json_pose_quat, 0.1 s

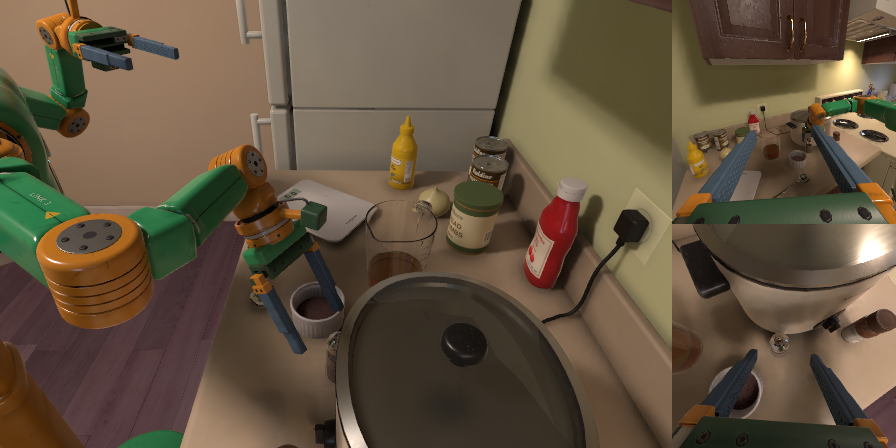R 342 -395 106, 15 -47 -87, -95 -31 1, 76. L 317 22 372, 39 -92 -7, -92 -39 5, 80. Camera 139 -702 544, 49 64 -59, 79 -61 0
{"right": {"position": [0.342, -0.395, 0.106], "rotation": [0.152, 0.784, -0.566, 0.204], "gripper": 0.076}, "left": {"position": [0.317, 0.022, 0.372], "rotation": [0.390, 0.619, -0.390, 0.559], "gripper": 0.080}}

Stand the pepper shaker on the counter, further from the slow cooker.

{"right": {"position": [0.344, -0.397, 0.103]}, "left": {"position": [0.318, 0.022, 0.371], "rotation": [0.391, 0.619, -0.390, 0.559]}}
